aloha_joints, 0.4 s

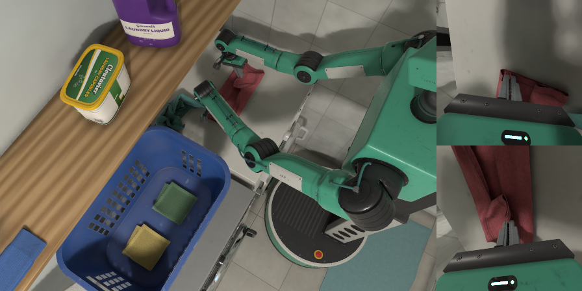R joints 47 -3 5 37 -5 -106 91, 664 -236 31, -38 1 -92, 92 -3 -38, 3. L joints 48 -10 -35 33 32 -103 -62, 607 7 26, -44 0 -90, 90 -1 -44, 3. Torso joints 841. Base. Camera 293 577 1403, 19 -31 -93, -87 -49 -2
[0.838, -0.173, -0.617, 0.583, 0.562, -1.793, -1.089, 0.03, 0.814, -0.046, 0.087, 0.640, -0.093, -1.842, 1.592, 0.03, 0.841, 0.000, 0.000, 0.000]

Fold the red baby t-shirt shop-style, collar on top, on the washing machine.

[0.838, -0.168, -0.621, 0.604, 0.556, -1.782, -1.093, 0.14, 0.816, -0.046, 0.085, 0.644, -0.096, -1.818, 1.593, 0.15, 0.841, 0.000, 0.000, 0.000]
